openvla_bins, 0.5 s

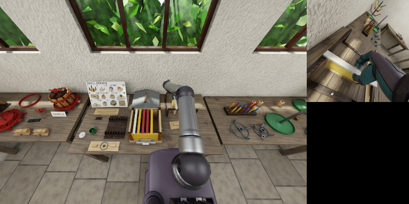R 233 -35 1082, -1 62 79, 100 1 0, 23, tips 15 28 124, 23 66 125, 6 66 126, -10 40 66, -21 39 60. Base. Head 0 52. Camera 1760, 0 -61 -79

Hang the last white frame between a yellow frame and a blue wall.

128 130 130 128 128 128 49 128 131 128 128 124 128 128 124 127 128 128 128 128 128 128 128 128 128 128 128
